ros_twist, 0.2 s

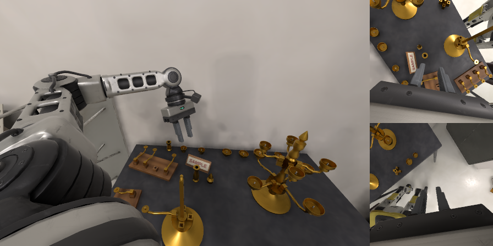R 333 -299 370, 19 7 -98, 35 -94 0, 24. L 374 374 238, -1 -37 -93, -100 0 1, 33. Base. Head 48 33. Camera 99 67 560, 56 63 -54, 75 -66 0

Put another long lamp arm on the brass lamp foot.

right_twist: {linear: {x: 0.000, y: 0.000, z: 0.000}, angular: {x: 0.00, y: 0.00, z: 0.00}}
right_gripper: {position: 0.024}
left_twist: {linear: {x: -0.036, y: 0.075, z: -0.152}, angular: {x: -0.26, y: 0.04, z: -1.45}}
left_gripper: {position: 0.033}
cmd_vel: {linear: {x: 0.000, y: 0.000}, angular: {z: 0.00}}
head: {pan: 0.00, tilt: 0.00}
